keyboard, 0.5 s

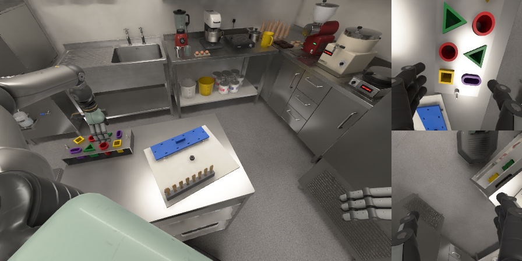R 415 384 82, 0 100 0, -90 0 43, 126, tips 0 -75 145, 23 74 147, 0 74 147, -23 74 147. L -467 593 543, 0 100 -1, -27 1 96, 106, tips 0 63 146, 23 -61 147, 0 -60 147, -23 -61 147. Base. Head 25 47. Camera 751, 0 74 68, 100 0 0

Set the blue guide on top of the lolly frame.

R> d1 L> d140 w13 q5 x31 thumb 0 -10 0 index 0 17 0 middle 0 16 0 ring 0 17 0
